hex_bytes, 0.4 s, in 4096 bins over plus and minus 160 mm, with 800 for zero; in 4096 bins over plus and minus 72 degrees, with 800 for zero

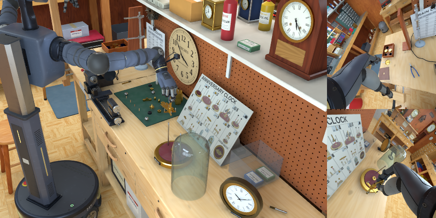R 38 859 1429, 3 100 -4, 47 -5 -88, 2, tips 15 37 124, 24 54 126, 6 55 125, -10 42 56, -22 42 51. L -581 655 2196, 0 100 0, -48 0 -88, 96, tips 15 12 123, 21 -106 124, 4 -106 125, -13 -107 122, -28 -104 102. Base. Camera 1111, 0 54 84, 100 0 0

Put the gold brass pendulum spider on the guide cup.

6E7B5177C7F47F0988FFF800800800800800800800800800800800800800800800800800800800800800000800800800800800800800800800800800800800800800800800800
